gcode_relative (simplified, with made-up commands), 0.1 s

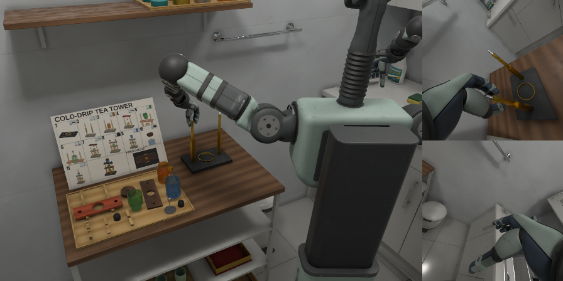R 418 -236 428, 0 0 -100, 100 0 0, 81, tips 13 -10 103, 18 89 104, 3 90 105, -11 90 102. L 463 451 219, -1 1 -100, -86 51 2, 20, tips 13 -23 105, 20 -56 105, 5 -56 105, -8 -34 56. Base. Camera -768 360 879, 85 1 -52, 1 -100 0

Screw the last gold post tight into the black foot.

T2 G91 G1 X0.7 Y0.5 Z0.9 A-0.2 B-0.2 C11.8 S20.0
